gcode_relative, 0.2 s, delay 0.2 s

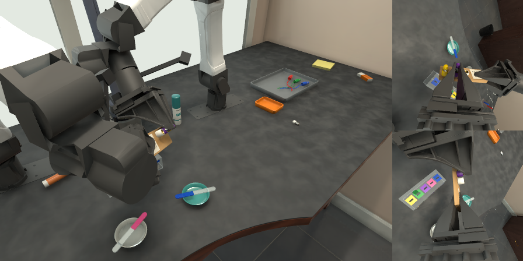R 273 -27 142, -30 64 -71, 43 76 49, 8. L 240 38 139, 73 4 -68, 54 -64 54, 9. Camera 623 -146 447, -66 43 -61, 54 84 0

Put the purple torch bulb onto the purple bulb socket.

T1 G91 G1 X0.7 Y0.5 Z0.1 A0.1 B-0.1 C-0.1 S0.0
T2 G91 G1 X0.9 Y1.2 Z-0.1 A-3.1 B-4.6 C-3.4 S4.1
